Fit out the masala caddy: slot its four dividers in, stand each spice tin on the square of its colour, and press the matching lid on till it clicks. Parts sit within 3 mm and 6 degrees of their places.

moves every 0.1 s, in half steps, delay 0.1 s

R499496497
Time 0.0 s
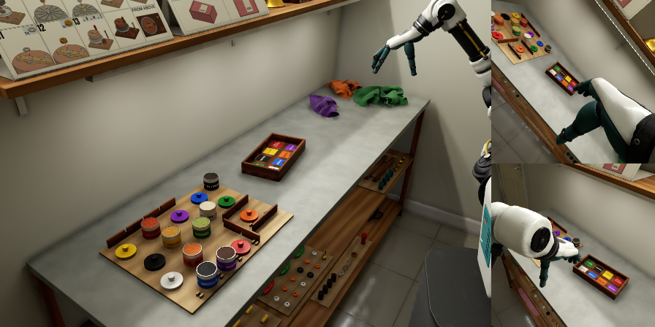C529 R619596569500600500405500530096t515488623i521606624m504606625r487607622l472604602e687601525

R502492496
R503480497e502488501
R504464495e504470500
R504446495502500501500e510450498
R502438496e514428489
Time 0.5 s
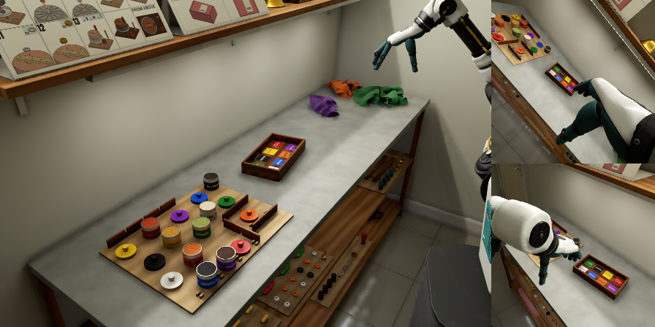C529 R620592569500600499405500530096t515488623i521606624m504606625r487607622l472604602e688598525

R502430496e515406481
R499436497e511416485
R498440499e509430491
R496446498e506440496
R497446501e504436495
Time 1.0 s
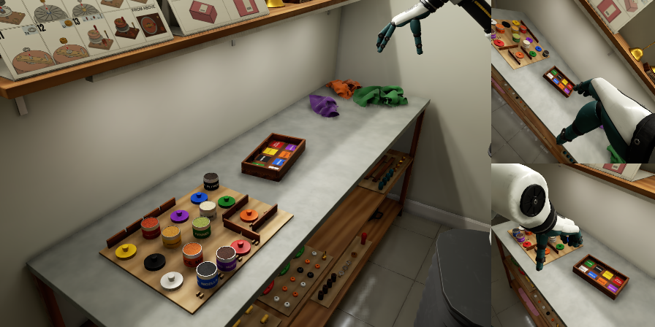C529 R620577569500600500405500530096t515488623i521606624m504606625r487607622l472604602e691578521

R496446498e504440495
R496448498e503444499
R497448497e503446499
R496452498e502448501
R496458498e502460505
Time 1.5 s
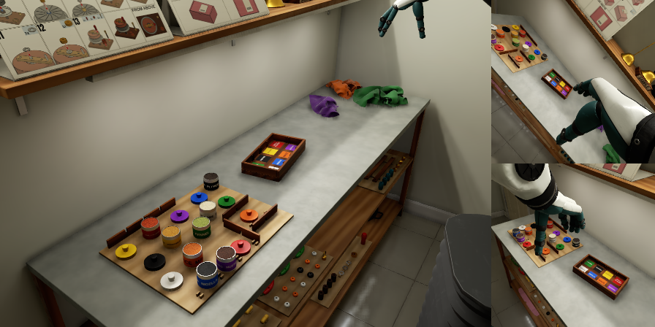C529 R620565569500600500405500530096t515488623i521606624m504606625r487607622l472604602e693563519

R495472498e500480511
R495486498e497496512
hold
hold
R499496497
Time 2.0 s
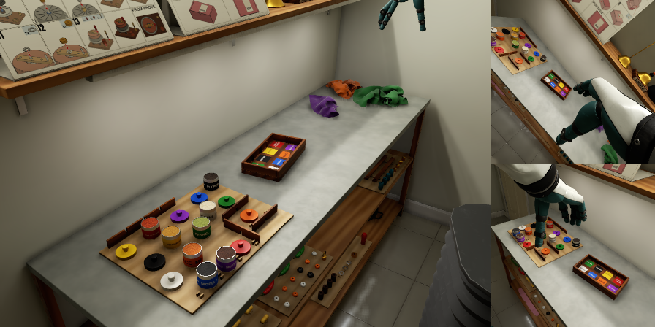C529 R619561569500600500405500530096t515488623i521606624m504606625r487607622l472604602e693557521

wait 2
R499496497
Ri501500500r500489501l500498501
Ri502500500m501500500r500458494l502476507
Ri502500500m502500500r502437467l506446496
Rm502500500r503449447l507439468
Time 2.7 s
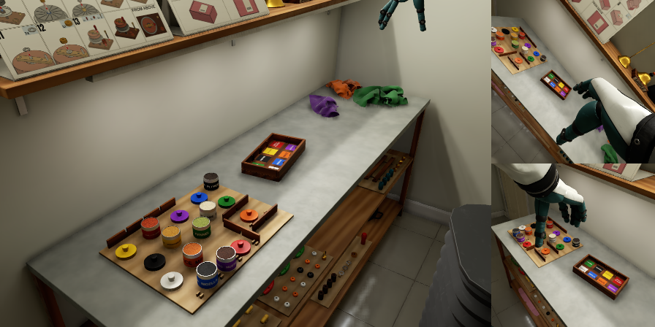C529 R619561569500600500405500530096t515488623i522605624m504606625r487590622l472598605e693557520

Rr502476456l505461455
Rr501496479l501489465
Rl500501483
Rr500500498
Rr500501496l501500497
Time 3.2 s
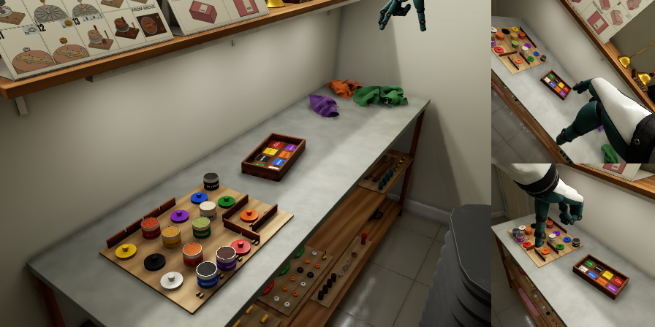C529 R619561569500600500405500530096t515488623i523606624m506606625r490539570l478539563e693557520

R497500501
R497504507500502500500r500500498
R493512516499506502500r500500499
R491518525499508502500
R489524530498508504500
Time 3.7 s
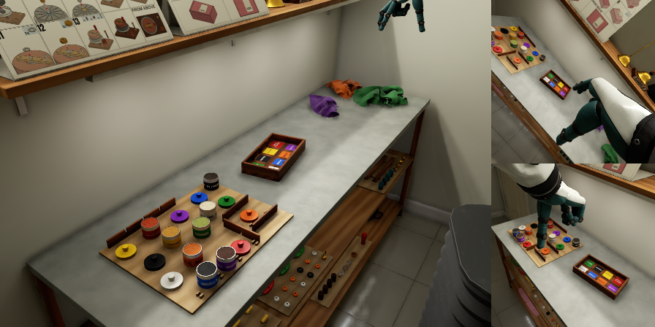C529 R619562571499600500405499532096t515488623i523606624m506606625r490540567l479539560e693558521

R488530536498510504500
R484536541498512504500
R480544544498514504500
R476552548498516504500
R471560550498518505500
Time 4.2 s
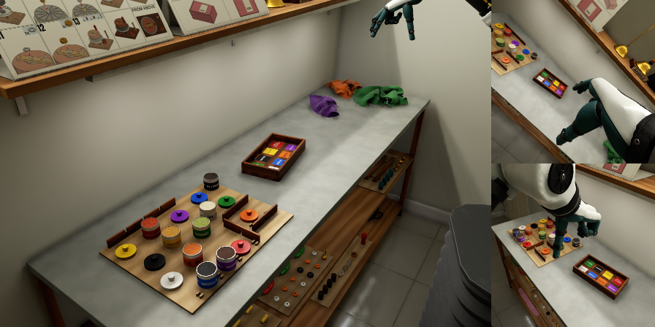C529 R616571580496600498408497540096t515488623i523606624m506606625r490540566l479539560e688567526

R468568551498520505500
R463574549498520505500
R455580546497520503500e446582522
R452586542497522503500e441572515
R445592534495522502500e433582512
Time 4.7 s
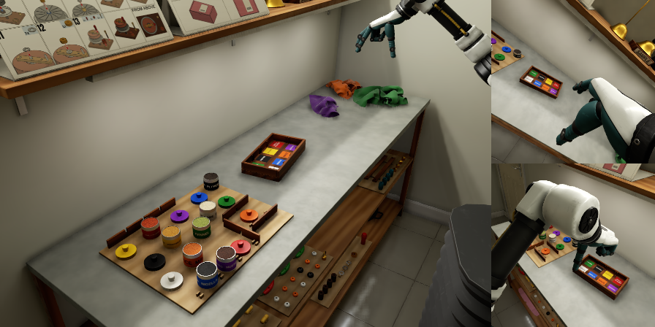C529 R608588593492600496416495554096t515488623i523606624m506606625r490540566l479539560e678584532

R440596530496522500500e428588505
R434600521496522500500e421584500
R429600512496522498500
R424600503496520498500
R420596492497520497500
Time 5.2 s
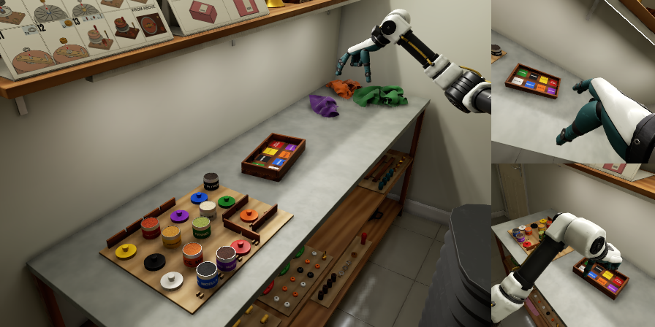C529 R593611599490599493427498568096t515488623i523606624m506606625r490540566l479539560e661604533

R416594482497518497500
R412590471500518496500
R412584462500516496500
R413574454500514496500
R414568448501514494500
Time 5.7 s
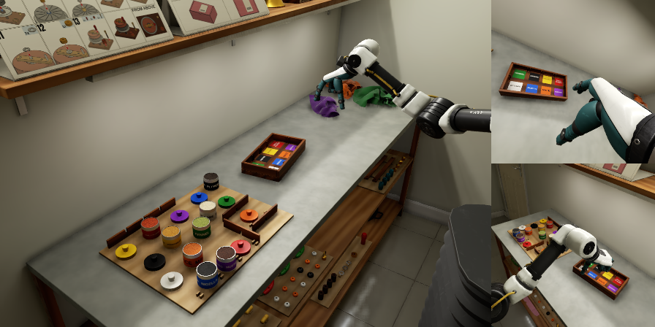C529 R573634595492599492438501578096t515488623i523606624m506606625r490540566l479539560e640620526

R414560442502512495500
R417554436502510495500
R420544433504508495500
R426538431504506495500
R430528431504506495500
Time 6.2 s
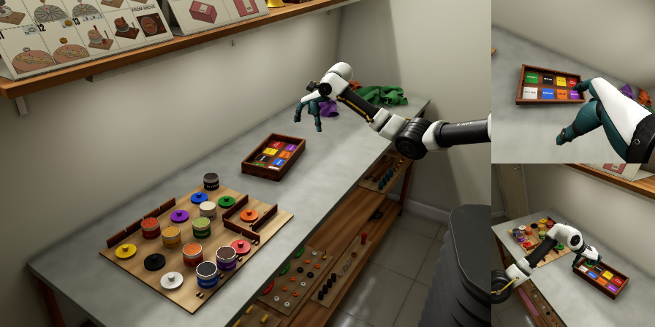C529 R552649582496600493446503584096t515488623i523606624m506606625r490540566l479539560e622630513

R436522432504504495500
R442516434506504496500
R448512439506502496500
R456506447505502498500
R464504453
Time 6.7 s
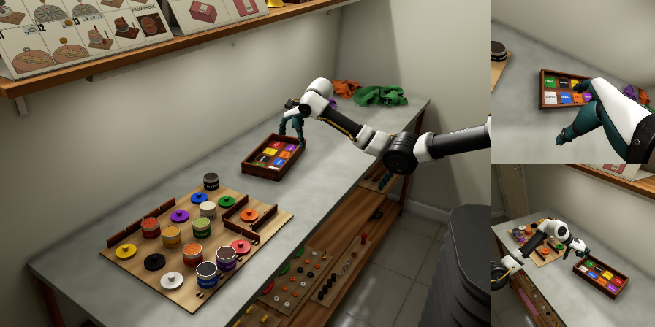C529 R537655567499600497449502586096t515488623i523606624m506606625r490540566l479539560e609635500

R472500461503500499500
R479498469503500499500
R484498477
R491498485
hold
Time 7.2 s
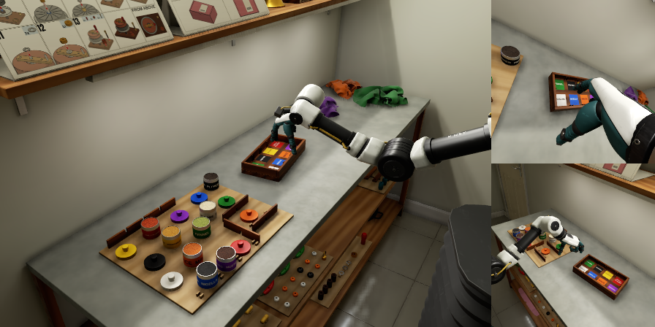C529 R530656559500600500449500586096t515488623i523606624m506606625r490540566l479539560e604635493

hold
hold
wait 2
R504494495
R504492495
hold
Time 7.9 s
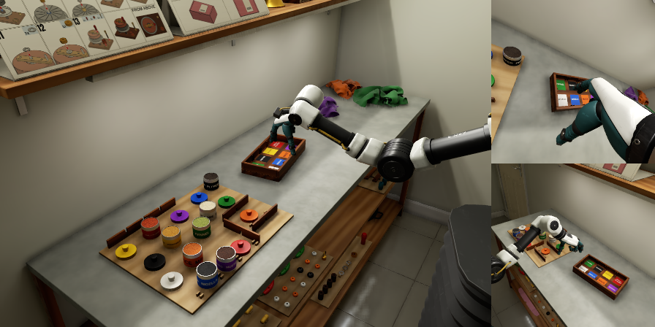C529 R530656558500600500449500586096t515488623i523606624m506606625r490540566l479539560e604635493

hold
hold
R502516496t500510501i500486501m500489500
R502538496t500512501i500485501m500488500
R502554496t500513501i501487500m500488500
R501550498t500512500i501489500m500488500
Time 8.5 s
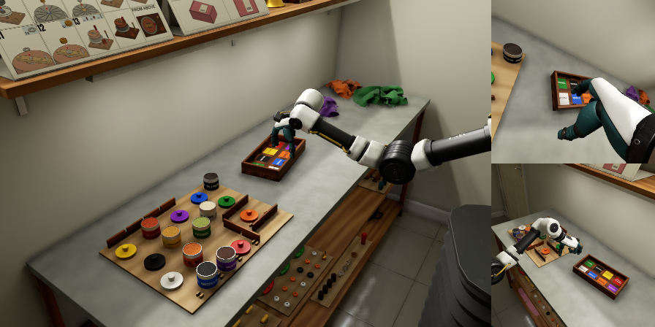C529 R530661558500600500449500586081t515498624i523592625m506596625r490540566l479539560e605637492

R502532496t500513500i500488500m500488500
Rt500512500i500488500m500488500
Rt500511500i500488500m500488500
Rt500510500i500488500m500488500
Rt500510500i500488500m500488500
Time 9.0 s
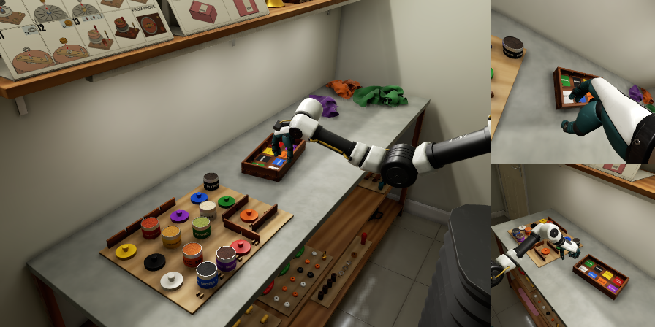C529 R530666558500600500449500586046t515515624i524574626m506578625r490540566l479539560e606639491

Rt500509500i500494500m500488500
Rt500510500i500494500m500495500
Rt500508500m500494500 B504500504
Rt500504500 B510499511
Rt500504499i500497499m500497499 B518499519
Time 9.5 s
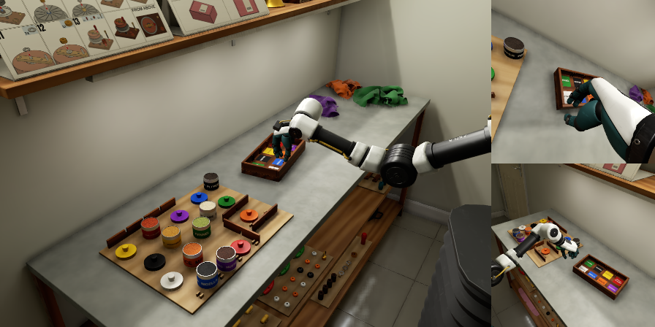C529 R529666557499600500449500586020t515529625i524563626m506564626r490540566l479539560e605639491

Rt501515495i499492497m500492496r500500498l500500498 B526498526
R496500500t500501500i500501500m501500500r500501500l500500499 B533498533
Ri500503501m500502501r500501500 B538498538
Rm500504502r500500501l500500501 B542499542
B545499546
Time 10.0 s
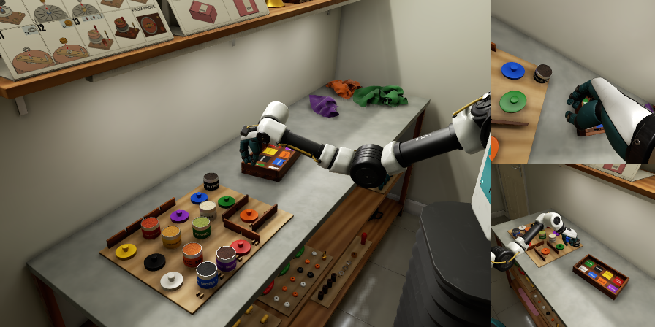C529 R498667548500600499439500580014t515533624i524562625m506562625r490541566l479539559e584639491

B547499548
B547498548
B547498548
B544498546
B541499542
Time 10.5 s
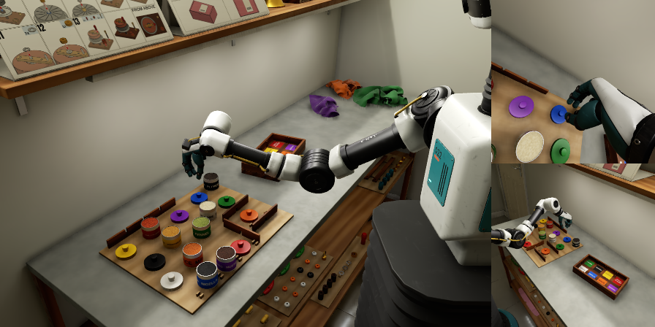C529 R452667527500600500427500568016t515531624i524563625m506563625r490540566l479539560e548639486

B535499536
B529499531
B523498525
B516499517
B509499508
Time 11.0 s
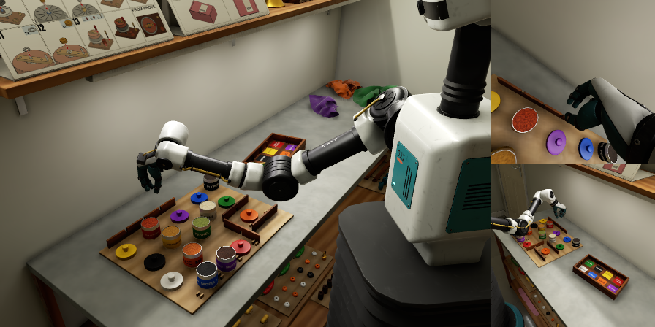C529 R425666508500600500419500559016t515531624i524563625m506563625r490540566l479539560e522639478

hold
hold
hold
hold
hold
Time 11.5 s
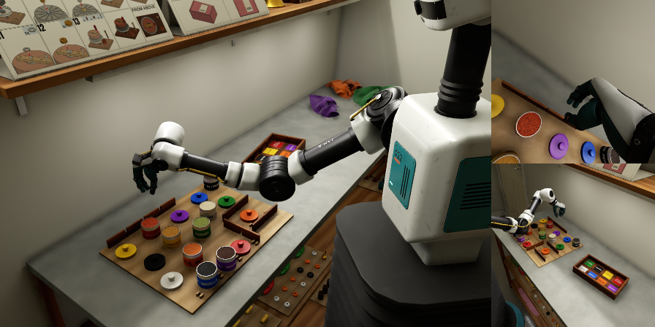C529 R423666507500600500419500558016t515531624i524563625m506563625r490540566l479539560e519639477

hold
R503496499
hold
hold
hold
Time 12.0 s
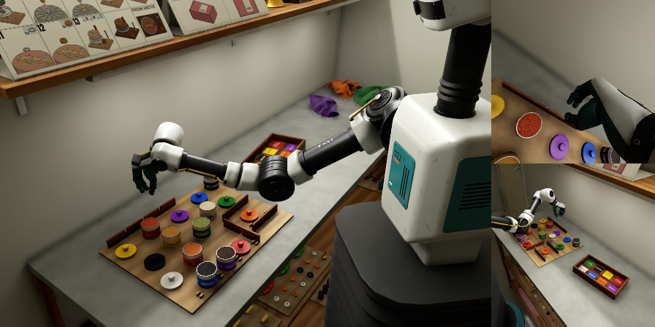C529 R423666507500600500419500558016t515531624i524563625m506563625r490540566l479539560e519639477

hold
R501518503500502500500
R500542504500504500500
R502574505
R502588501502502501500
R503586499
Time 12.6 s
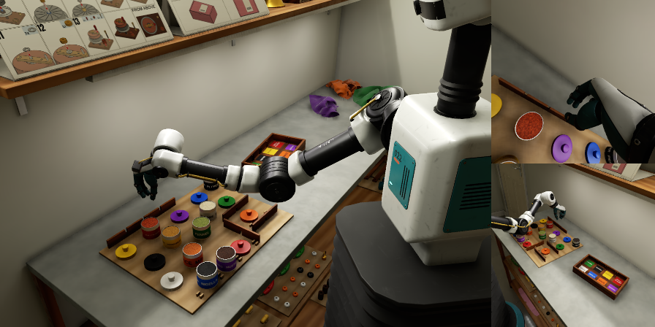C529 R423674508500600499420500560016t515531624i524563625m506563625r490540566l479539560e520640477

R501566498
R503542499
R503524497
R503510497
hold
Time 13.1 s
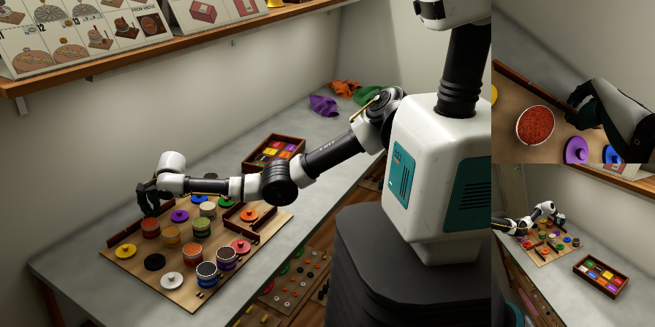C529 R423689509500600500420500560016t515531624i524563625m506563625r490540566l479539560e521642476

hold
hold
Rt500505500i500495500m500495500
hold
Rt500505500i500495500m500495500
Rt500505500i500494500m500495500
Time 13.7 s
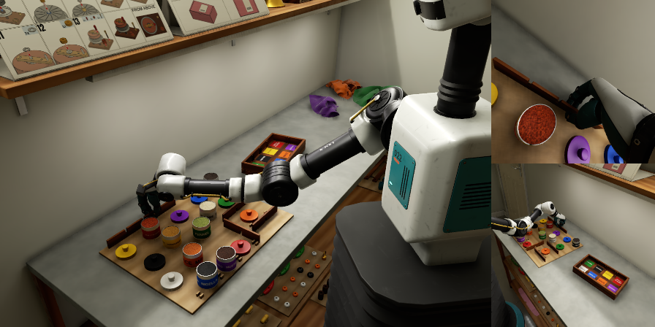C529 R423690508500600500420500560010t515534624i524559626m506559625r490540566l479539560e521642476

Rt500504500i500495500m500495500
Ri500494500m500495500
Rt500504499i499498499m500499499
Rt501509497i499497498m500498498r500500498l500500498
Rt501513495i498496497m500496497r500500497l501500497
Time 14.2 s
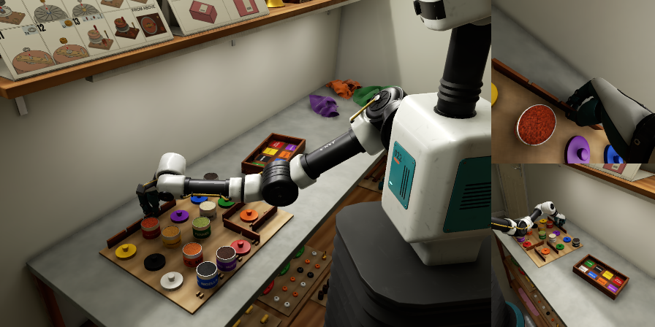C529 R423690509500600500420500560003t515536625i524554626m506555626r490540566l479539560e521642476

Ri499494497r500500497
R503490499i499493498m499494497r500500497l501501497
R503472499r500500497
R503448499r500500497l500500498
R503418499r500500497l500500498
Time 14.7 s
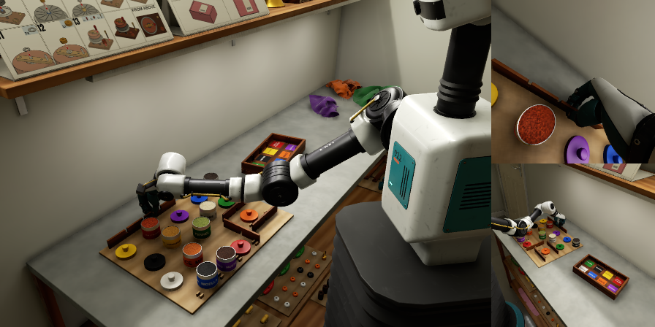C529 R423689509500600500420500560002t515538624i524555626m506555625r490540562l479540555e521642476

R505398504500498500500
R517398525500492500500r500501497l500501498
R532418550500486500500
R548450574500480500500
R555476586498476499500r499501498l500501499
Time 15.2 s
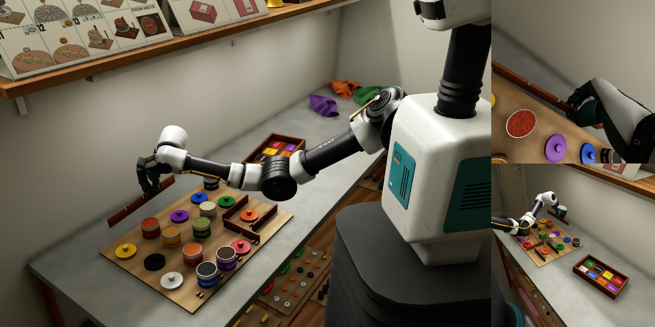C529 R425669513499600500418499557002t515538624i524554626m506555625r490541558l479541553e522641482

R560492595499472497500
R559494597500472500500
R560494595500472500500t502512496r500502499l500501499
R559494593500474500500
R552494578500476500500
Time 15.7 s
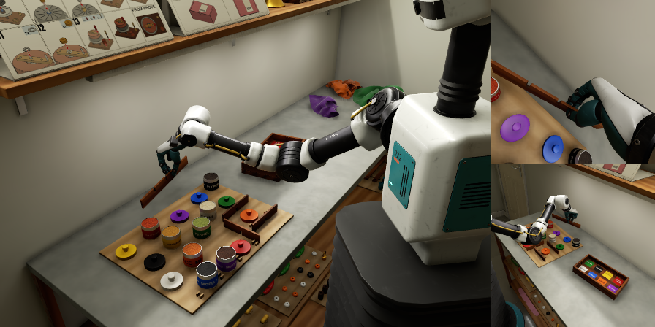C529 R438667535500600500407500538001t515538624i524554626m506555625r490542556l478542551e535641505

R539494559500482500500
R523496532
hold
R503496499
hold
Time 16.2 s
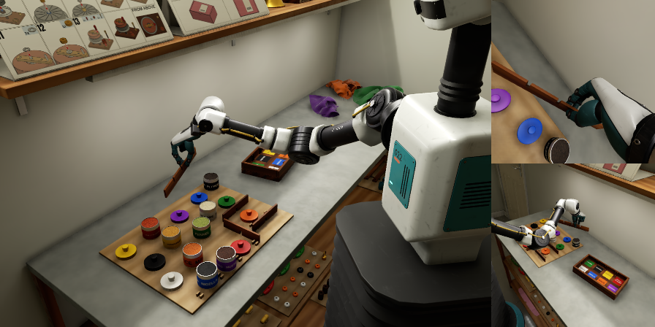C529 R446667548500600500403500526001t515538624i524554626m506555625r490543556l478542551e544636518

hold
B499499499
B494496497
B488493494
R506496501499500502500 B482489490
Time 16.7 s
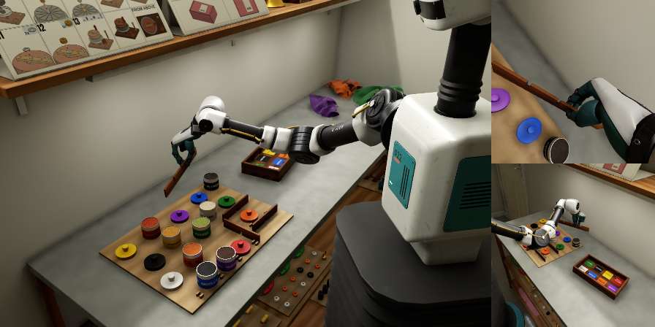C529 R446667549501600500404501526001t515538624i524554626m506555625r490543556l478542551e545636518

B476485486
B470481483
Ri498493497m500495498 B466478481
B463476480
B461475478
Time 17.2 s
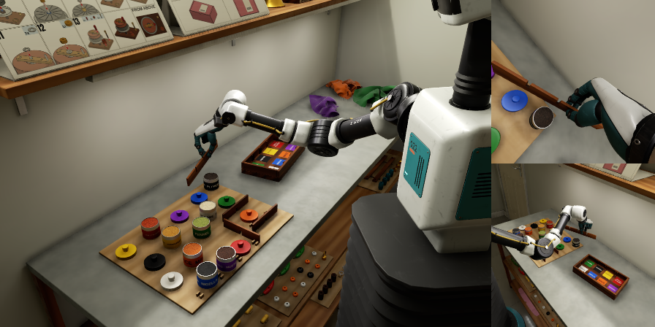C529 R466667566500600500405500531001t515538624i524554626m506555625r490543556l478542551e563635531

B459475477
B458474476
B458474477
B460475478
B462476479
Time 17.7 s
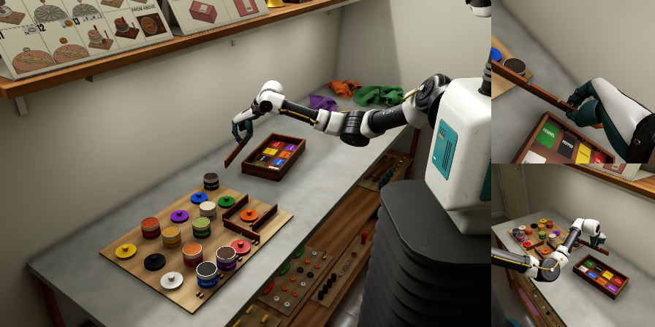C529 R499666591500600500408500539001t515538624i524554625m506555625r490543556l478542551e592636548

B466479481
B470481482
B475484485
B480487488
B486491493
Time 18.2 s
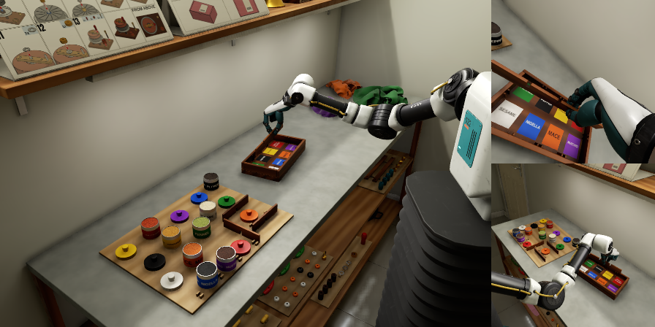C529 R527666609500600500411500545001t515538624i524554625m506555625r490543556l478542551e617636559

B493495496
hold
hold
hold
hold
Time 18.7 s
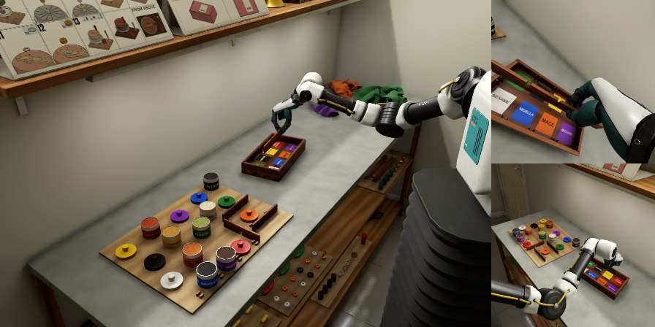C529 R533666613500600500411500546001t515538624i524554625m506555625r490543556l478542551e622636562

hold
hold
hold
hold
hold
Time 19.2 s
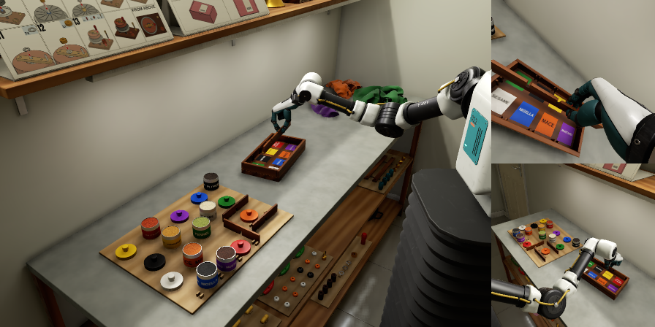C529 R533667613500600500411500546001t515538624i524554625m506555625r490543556l478542551e622636562

R496512498502502505500
R492530499505502509500
R494546499505502509500
R496544498
R501530498
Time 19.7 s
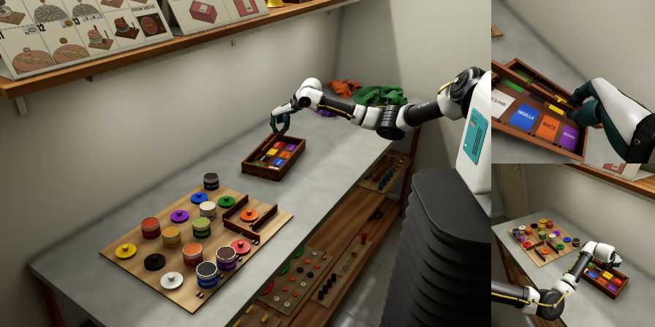C529 R531672613496600502412496547001t515538624i524554625m506555625r490543556l478542551e623638560

R502514496
hold
hold
hold
hold
hold
